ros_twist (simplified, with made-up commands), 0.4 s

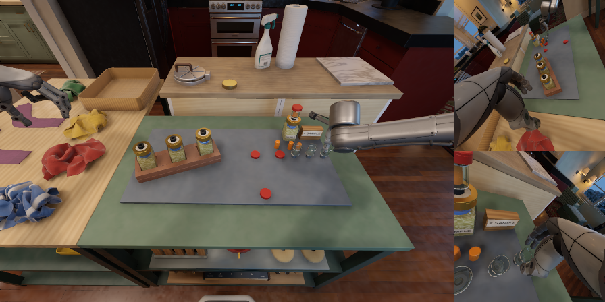R 671 -403 77, 0 0 -100, 69 -72 0, 43, tips 14 21 134, 26 80 135, 7 80 135, -11 44 72. L 545 480 305, 0 0 -100, -54 84 0, 67, tips 12 -9 134, 25 -93 136, 7 -93 135, -11 -43 71. Base. Head 0 46. Camera 136 1 600, 69 0 -72, 0 -100 0

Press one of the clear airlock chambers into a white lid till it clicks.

right_twist: {linear: {x: 0.000, y: 0.000, z: -0.013}, angular: {x: 0.00, y: 0.00, z: 0.00}}
right_gripper: {position: 0.030}
right_thumb: {thumb_x: 0.003, thumb_y: 0.014, thumb_z: 0.001}
right_index: {index_x: 0.000, index_y: -0.021, index_z: 0.000}
right_middle: {middle_x: 0.000, middle_y: -0.020, middle_z: 0.000}
right_ring: {ring_x: 0.000, ring_y: -0.001, ring_z: 0.000}
left_twist: {linear: {x: 0.000, y: 0.000, z: 0.000}, angular: {x: 0.00, y: 0.00, z: 0.00}}
left_gripper: {position: 0.068}
left_thumb: {thumb_x: 0.000, thumb_y: 0.000, thumb_z: 0.000}
left_index: {index_x: 0.000, index_y: 0.000, index_z: 0.000}
left_middle: {middle_x: 0.000, middle_y: 0.000, middle_z: 0.000}
left_ring: {ring_x: 0.000, ring_y: 0.000, ring_z: 0.000}
cmd_vel: {linear: {x: 0.000, y: 0.000}, angular: {z: 0.000}}
head: {pan: 0.00, tilt: 0.00}
